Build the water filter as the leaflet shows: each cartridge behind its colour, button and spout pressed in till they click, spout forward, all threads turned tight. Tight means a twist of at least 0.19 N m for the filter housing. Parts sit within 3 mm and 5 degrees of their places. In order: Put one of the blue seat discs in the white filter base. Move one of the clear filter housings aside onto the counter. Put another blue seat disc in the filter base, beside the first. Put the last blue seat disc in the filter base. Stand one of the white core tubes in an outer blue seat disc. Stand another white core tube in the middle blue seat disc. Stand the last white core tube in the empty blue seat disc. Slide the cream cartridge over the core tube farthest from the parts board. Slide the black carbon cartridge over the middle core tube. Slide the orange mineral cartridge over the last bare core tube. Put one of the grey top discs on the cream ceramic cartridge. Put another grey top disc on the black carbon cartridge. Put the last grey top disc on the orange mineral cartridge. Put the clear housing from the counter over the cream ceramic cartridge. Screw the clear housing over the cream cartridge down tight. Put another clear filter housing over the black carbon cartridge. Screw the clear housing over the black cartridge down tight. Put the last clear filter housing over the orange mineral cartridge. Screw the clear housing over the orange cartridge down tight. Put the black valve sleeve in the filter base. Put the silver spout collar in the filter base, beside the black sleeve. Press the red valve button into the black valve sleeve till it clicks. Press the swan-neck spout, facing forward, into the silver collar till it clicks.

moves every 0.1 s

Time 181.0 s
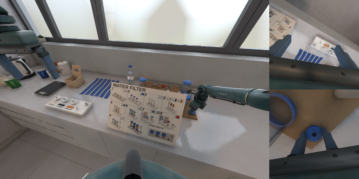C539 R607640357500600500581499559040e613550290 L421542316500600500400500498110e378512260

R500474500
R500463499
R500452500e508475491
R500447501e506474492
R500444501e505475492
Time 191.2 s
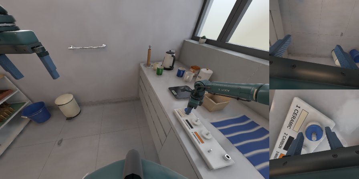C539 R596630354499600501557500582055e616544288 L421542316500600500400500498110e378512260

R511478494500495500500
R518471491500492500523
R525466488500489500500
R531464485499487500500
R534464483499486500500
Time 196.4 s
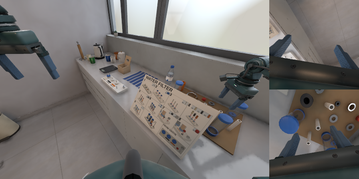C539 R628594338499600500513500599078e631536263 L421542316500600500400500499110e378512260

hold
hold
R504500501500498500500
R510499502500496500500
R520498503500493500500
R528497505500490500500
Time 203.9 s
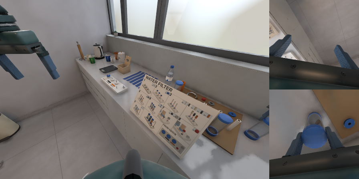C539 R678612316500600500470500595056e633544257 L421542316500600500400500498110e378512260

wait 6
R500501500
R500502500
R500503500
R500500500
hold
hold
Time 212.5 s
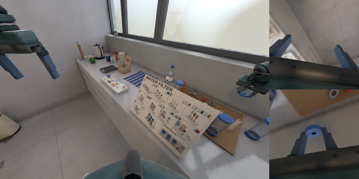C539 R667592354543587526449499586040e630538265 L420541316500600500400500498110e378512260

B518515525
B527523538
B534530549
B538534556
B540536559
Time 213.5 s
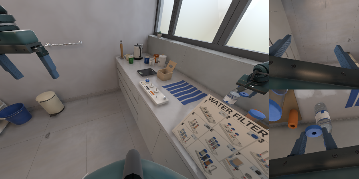C540 R667592354543587525449500586040e631538263 L421542316500600500400500499110e380512260

B509507513
B508502510
B517502519
B533504536
B547507551
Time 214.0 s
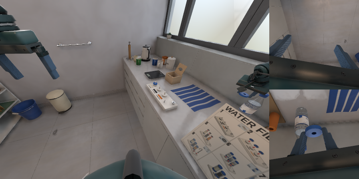C539 R667592354542587526449499586040e631539261 L420541316500600500400500498110e379512260

B557510561
B561511566
B560511565
B554509558
B543507547
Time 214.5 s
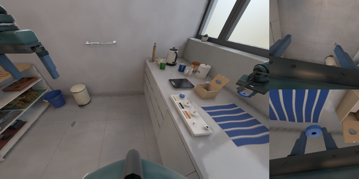C540 R667592354543587525449500586040e631538261 L421542316500600500400500498110e379512259

B529504533
B514502517
hold
hold
hold
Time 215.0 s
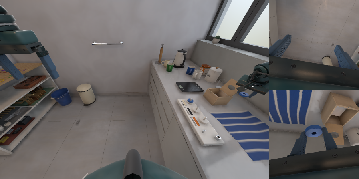C539 R667592354543587526449500586040e630538266 L421542316500600500400500498110e378512260

hold
hold
hold
hold
R496502500
R490504501
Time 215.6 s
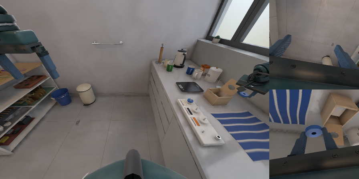C539 R667592354543587526449500586040e630538266 L421542316500600500400500498110e378512260

R481509501500501500500
R472513502500502500500
R463517503500503500500
R456519504500503500500
R453520504500503500500
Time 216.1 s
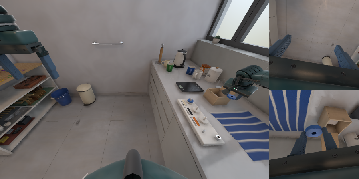C539 R651599355544586524452500588040e629540267 L421542316500600500400500498110e378512260

R453520503500503500500
R453521503500503501500
R453521503500503501500e489499520
R454522504499503500500e487502522
R457521504500502500500e486505523
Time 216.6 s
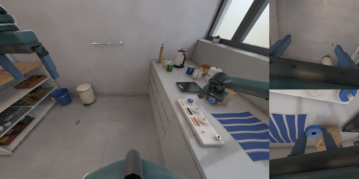C539 R627610357545586522457500590040e624541277 L421542316500600500400500499110e378512260

R464522502500502500500e487507520
R473519502e488505517
R483516501500501501500
R491510501
R497505500
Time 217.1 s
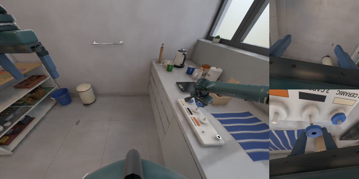C539 R614619358545587520459500591040e619543283 L421542316500600500400500498110e378512260

hold
hold
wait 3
R500502499
R500503498
R500504497
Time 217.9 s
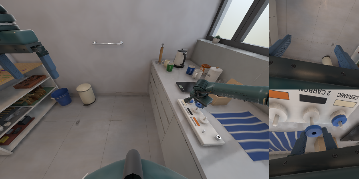C539 R614620357545587520459500591040e619543283 L421541316500600500400500499110e378512260

R500504498
R499506499
R499506499
R500506500
R500506500
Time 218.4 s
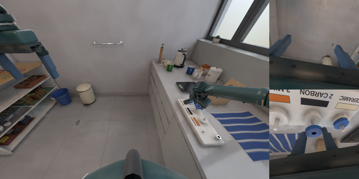C539 R614623357545587521459500591040e619545284 L421541316500600500400500498110e378512260

R500506500
R500506500
R500506500
R500506500
R500506500
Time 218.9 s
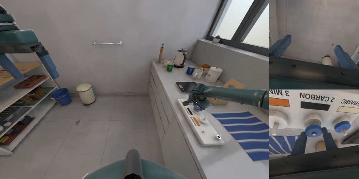C539 R614626357545587521459500591040e619546284 L421541316500600500400500498110e378512260

R500506500
R500506500
R500506500
R500505500
R500505500
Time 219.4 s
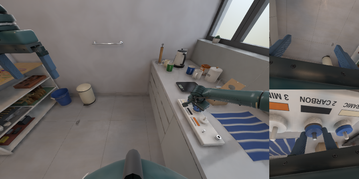C539 R614629357545587520459500591040e618547285 L421541316500600500400500498110e378512260

R500504500
hold
R500501500
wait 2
R500501500500500500515
hold
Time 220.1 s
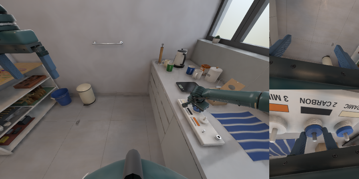C539 R614630357545587521459500591041e618548285 L421541316500600500400500498110e378512260

hold
hold
R500497499
R501492499500500501500
R503482497499499503500
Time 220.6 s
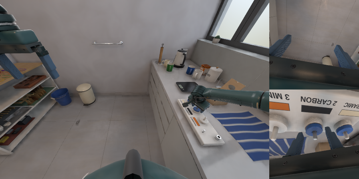C539 R614628356545587521459499591055e618547285 L421541316500600500400500498110e378512260

R507472493498497505500
R511464488496496508507
R515461483494494511500
R517462481492493513500
R517467480492493513500
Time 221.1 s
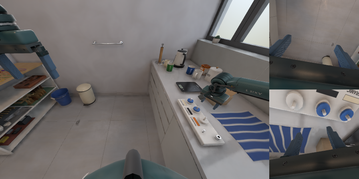C539 R621609349527595516450500587062e627541271 L421541316500600500400500499110e378512260

R513475484494495510500
R509483489496497507500
R505491494497498504500
hold
hold
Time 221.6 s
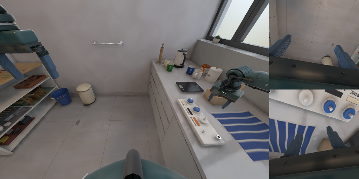C539 R624603345517598512446499584062e630540265 L421541316500600500400500498110e378512260

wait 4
R500500499
hold
hold
hold
R500498500e500495500 L500498500e500497500
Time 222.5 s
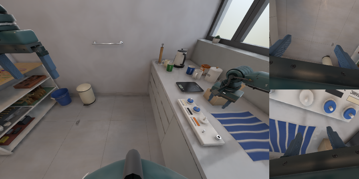C539 R624603344517598511446500584062e630540265 L421541316500600500400500498110e378512260

R500491500e500488500 L500491500e500491500
R500482501e500482500 L500483500e500483500
R500478500e500479500 L500478500e500478500
R500479500e500478500 L500478500e500477500
R500485500e500482500 L500484500e499483500
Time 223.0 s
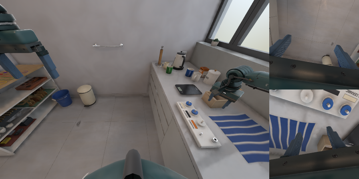C539 R624603344517598511446500584062e630541265 L421541316500600500400500499110e378513260

R500492500 L500492500
hold
hold
hold
hold
B499500499
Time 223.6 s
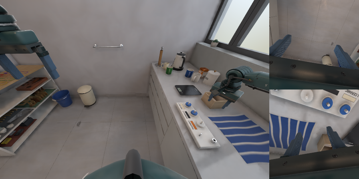C539 R624603344517598511446500584062e630540265 L421542316500600500400500498110e378512260

B492501489
B481502473
B468503455
R501499497 B460504442
B456505437
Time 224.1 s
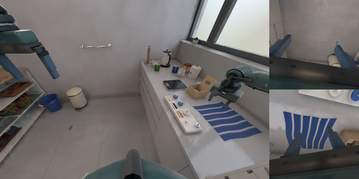C539 R624603344517598511446500584062e630540265 L421542316500600500400500499110e378512260

B459505441
B467503452
B479502469
B491500485
B492495485
